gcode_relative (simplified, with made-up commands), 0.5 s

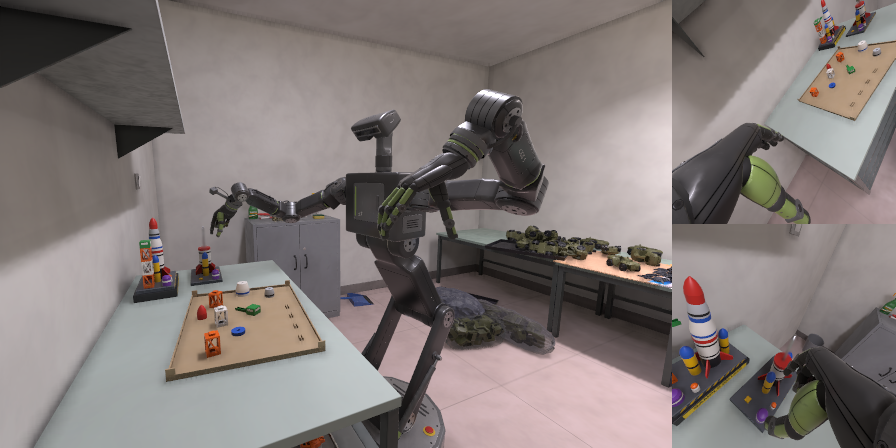R 509 -538 222, 33 1 -94, 6 -100 1, 43, tips 15 7 124, 15 87 125, 6 44 74, -10 41 66, -22 39 59. L 442 500 365, 1 -1 -100, -76 65 -1, 96, tips 15 12 123, 21 -106 124, 4 -106 125, -13 -107 122, -28 -104 102. Base. Camera 873 838 459, -59 -79 -15, -80 60 0

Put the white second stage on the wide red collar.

T1 G91 G1 X-6.5 Y47.3 Z-46.2 A0.1 B1.3 C8.0 S43.5
